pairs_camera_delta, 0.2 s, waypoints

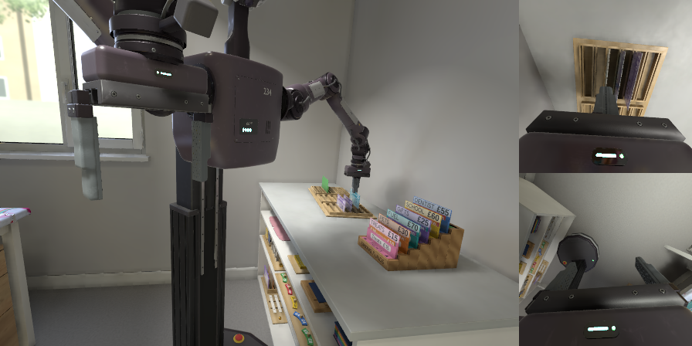R -116 5 281, -5 98 19, -64 12 -76, 110. L 473 86 1262, -4 98 19, -100 -5 1, 0. Base. Camera 1198, 4 -98 -19

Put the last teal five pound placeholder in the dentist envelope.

R: position x=+0 y=+0 z=+0 rotation rx=+0.1 ry=+0.0 rz=+0.0 | L: position x=+5 y=-37 z=-27 rotation rx=-0.1 ry=+0.0 rz=+0.1 | base forward=+0 left=+0 turn_left=+0.0
